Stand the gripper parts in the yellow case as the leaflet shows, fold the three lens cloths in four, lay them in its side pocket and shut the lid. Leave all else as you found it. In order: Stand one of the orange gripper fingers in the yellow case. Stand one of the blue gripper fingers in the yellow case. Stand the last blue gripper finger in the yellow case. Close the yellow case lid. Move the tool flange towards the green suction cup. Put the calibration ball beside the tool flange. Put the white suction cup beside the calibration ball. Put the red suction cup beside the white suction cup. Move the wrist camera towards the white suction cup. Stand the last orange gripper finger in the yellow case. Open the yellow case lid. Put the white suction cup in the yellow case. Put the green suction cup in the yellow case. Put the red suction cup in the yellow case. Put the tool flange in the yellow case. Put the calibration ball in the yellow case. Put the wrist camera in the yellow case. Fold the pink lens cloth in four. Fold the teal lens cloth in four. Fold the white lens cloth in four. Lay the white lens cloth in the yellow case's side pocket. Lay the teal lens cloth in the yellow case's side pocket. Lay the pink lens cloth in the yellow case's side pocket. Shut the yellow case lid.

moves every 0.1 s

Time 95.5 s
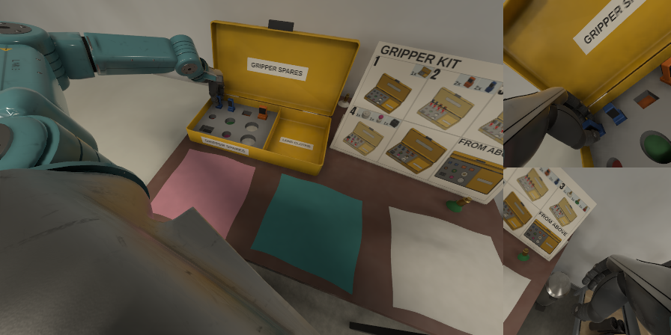C554 R662572261500600500557500582040t515519624i521574625m504574625e618531176 L470602398502600503476503403021t515472625i521436626m504436625e408536328 E543554

Li500496499
Lm500499500
hold
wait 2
E491505
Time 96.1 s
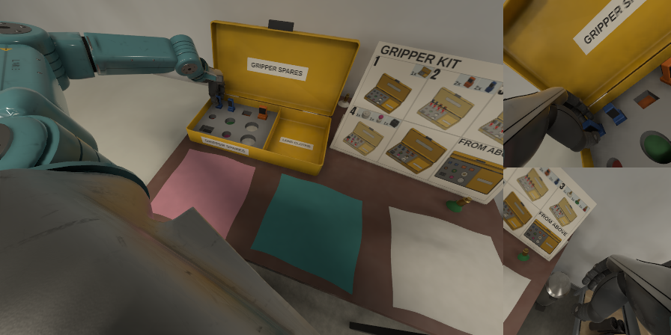C554 R662572262500600500557500582040t515519624i521574625m504574625e618531176 L469602398502600503476503403023t515473624i521434625m504434625e407536328 E543554

E467517
E436532
E411544
E405547
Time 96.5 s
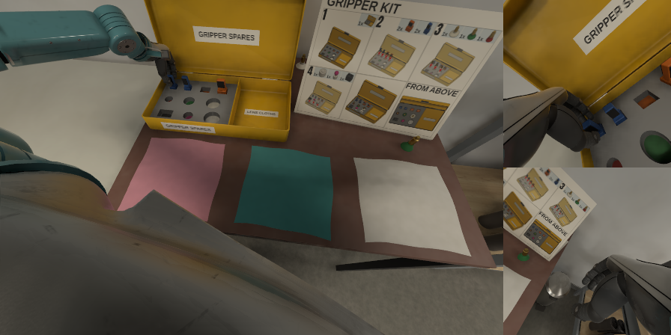C562 R647569307500600500532500595040t515519624i521574625m504574625e629528213 L425600386501600503503503400023t515473624i521434625m504434625e384534301 E527562

E421540
L500500499
hold
L500500500
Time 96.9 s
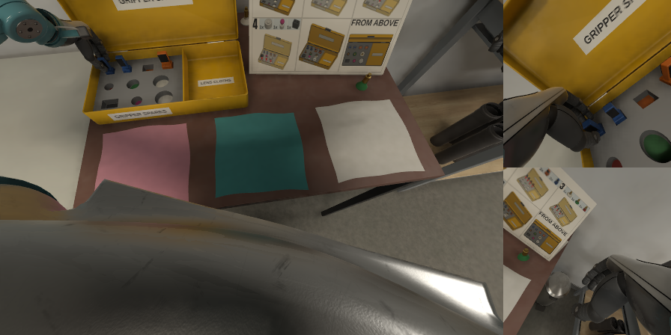C568 R628567339500600500511500599040t515519624i521574625m504574625e630526243 L394598368501600503525503403023t515473624i521434625m504434625e372532277 E515569

hold
hold
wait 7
L500488500
L500475500499501500500
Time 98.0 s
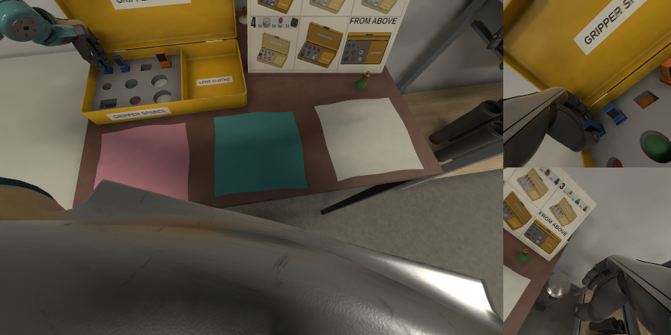C569 R627567339500600500511500599040t515519624i521574625m504574625e630526243 L393596367500600503525503403023t515473624i521434625m504434625e372532276 E514569

L500464499498503500500
L501459497498505501500
L503463492499510501500
L504472486499514500500
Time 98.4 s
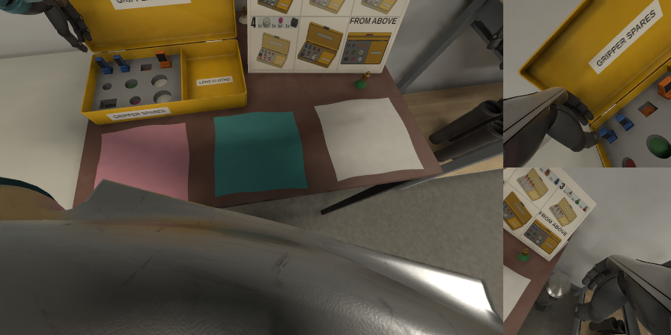C569 R627567339500600500511500599040t515519624i521574625m504574625e630526243 L394580366500600501517501401024t515473624i521434625m504434625e370530273 E514569

L504482483499516500500
L505490482499517500500
L505495482499517500500
L505496482500516500500
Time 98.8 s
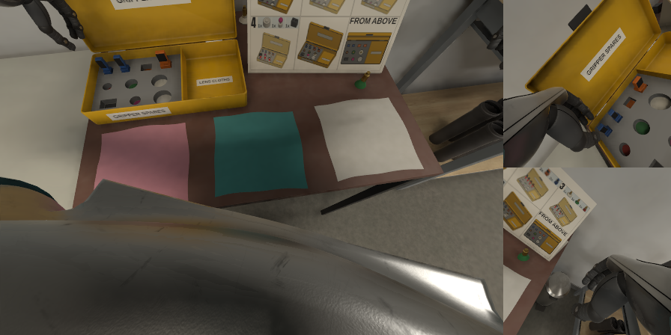C569 R627567339500600500511500599040t515519624i521574625m504574625e630526243 L396575358500600500492500400024t515473624i521434625m504434625e368532266 E514569

L505497481500516500500
L505497481500517499500
L505497481500517499500
L505498481500517500500e499507488
